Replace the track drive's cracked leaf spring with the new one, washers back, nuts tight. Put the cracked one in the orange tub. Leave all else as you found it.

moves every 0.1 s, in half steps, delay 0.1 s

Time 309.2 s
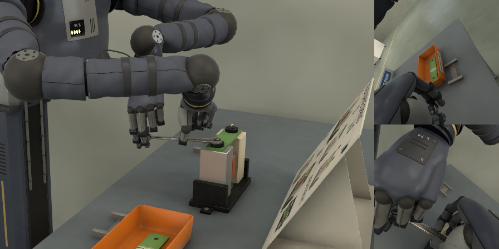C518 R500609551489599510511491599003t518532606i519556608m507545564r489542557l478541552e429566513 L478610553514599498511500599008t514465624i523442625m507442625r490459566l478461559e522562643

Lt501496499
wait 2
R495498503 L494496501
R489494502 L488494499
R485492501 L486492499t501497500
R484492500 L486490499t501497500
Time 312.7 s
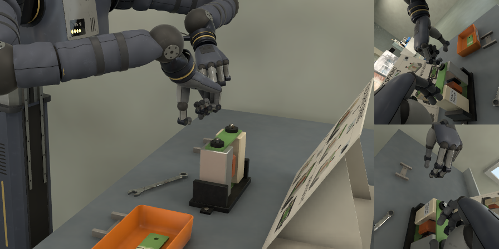C518 R506600555506600501567495574015t517526607i517568608m506544574r490540566l479539560e415561507 L518598598520595475492527596032t515477624i523430625m507430625r490459566l478461559e528556711

R504494480499538496500 L563482512501492496500
R504496480500538498500 L537488508500494498500
R507496479502538498500 L514496503
R507496479502538500500
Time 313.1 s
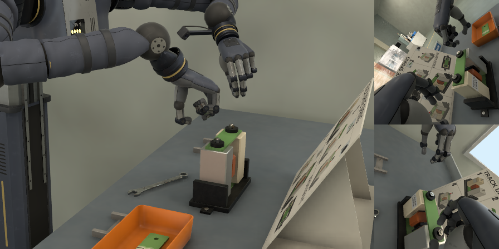C518 R507599551509600499585493553015t517526607i517568608m506544574r490540566l479539560e410560506 L532594600523594476486527595032t515477624i523430625m507430625r490459566l478461559e527553715

R507494479502538500500 L500500500
R507494479502538502500
R509496477503538503500
R511496478503538505500
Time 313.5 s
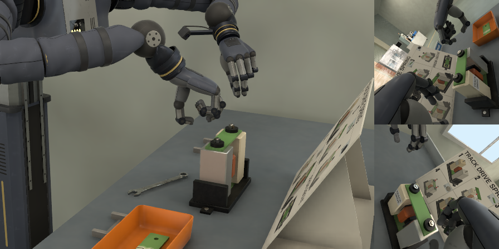C518 R508598546508600498596493526015t517526607i517568608m506544574r490540566l479539560e409559506 L532594601523594476486527595032t515477624i523430625m507430625r490459566l478461559e527553715

R511498478503536505500
R511496478503536505500
R511496480503538507500
R510494482501534506500
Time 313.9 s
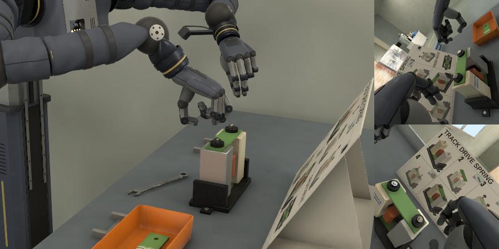C518 R511597541504600499600496499015t517526607i517568608m506544574r490540566l479539560e412560506 L532594601523594476486527595032t515477624i523430625m507430625r490459566l478461559e527553715

R508496483501528506500
R505498489501518504500
R501498494500508502500
hold
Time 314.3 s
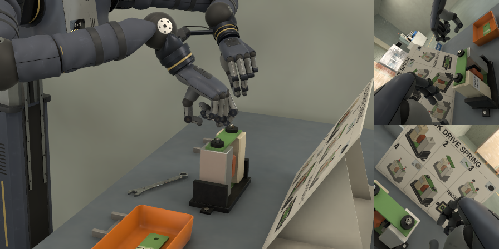C518 R512597538500600500597500478015t517526607i517568608m506544574r490540566l479539560e416559507 L532594601523594476486527595032t515477624i523430625m507430625r490459566l478461559e527553715

hold
hold
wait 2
R496498501 L498500498
hold
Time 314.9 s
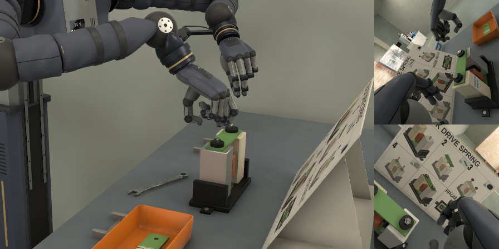C518 R512597538500600500597500477015t517526607i517568608m506544574r490540566l479539560e417559507 L532594601523594476486527595032t515477624i523430625m507430625r490459566l478461559e527553715

hold
hold
R485504513497508493500e486502497
R467508528497514485500e469506493
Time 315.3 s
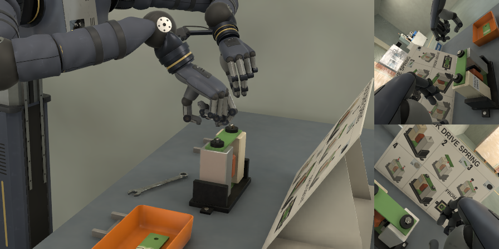C518 R512596538500600500597500477015t517526607i517568608m506544574r490540566l479539560e416559507 L532594600523594476486527595032t515477624i523430625m507430625r490459566l478461559e527553715

R452514539496520481500
R447520544497524479500
R448528548498526479500
R452540551502528482500
